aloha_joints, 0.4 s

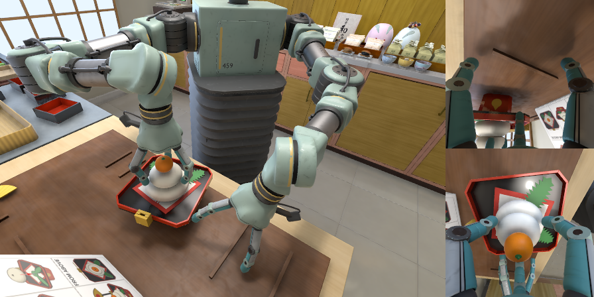R joints 84 54 -77 117 -132 122 87, 437 -268 135, 0 0 -100, -40 92 0, 84, tips 0 -50 147, 43 25 146, -43 25 147. L joints 83 -6 -92 46 -100 86 35, 568 -137 57, -11 -35 -93, 97 17 -18, 142, tips 0 82 147, 71 -41 147, -71 -41 147. Torso joints 329. Base. Camera 825 -236 515, -75 20 -63, 22 97 5
[1.454, -0.104, -1.612, 0.808, -1.748, 1.495, 0.616, 1.00, 0.000, 0.082, 0.147, 0.071, -0.041, 0.147, -0.071, -0.041, 0.147, 1.461, 0.946, -1.352, 2.044, -2.307, 2.123, 1.522, 0.59, 0.000, -0.050, 0.147, 0.043, 0.025, 0.146, -0.043, 0.025, 0.147, 0.329, 0.000, 0.000, 0.000]

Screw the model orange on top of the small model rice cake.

[1.454, -0.103, -1.612, 0.809, -1.748, 1.495, 0.616, 1.00, 0.000, 0.082, 0.147, 0.071, -0.041, 0.147, -0.071, -0.041, 0.146, 1.444, 0.942, -1.327, 2.036, -2.324, 2.145, 1.651, 0.59, 0.000, -0.051, 0.147, 0.043, 0.025, 0.146, -0.043, 0.024, 0.146, 0.329, 0.000, 0.000, 0.000]
